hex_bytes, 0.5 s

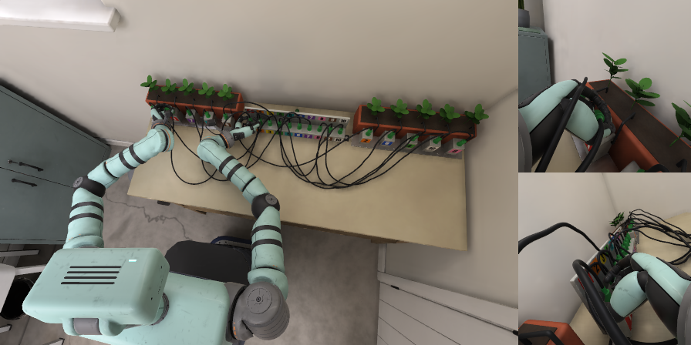R -119 866 467, 27 34 90, 96 -8 -26, 9, tips 14 24 90, 14 55 92, 5 36 62. L -433 846 520, 35 54 77, 91 -2 -41, 0, tips 15 -34 91, 17 -42 91, 5 -38 53. Base. Camera 940, -10 96 28, 99 10 0

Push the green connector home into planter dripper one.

800800800800800800DFE80080080080B7FF7F28008008007BA7FD54F800800800FFF8087ED7ED80A80C7EE800800800800800800
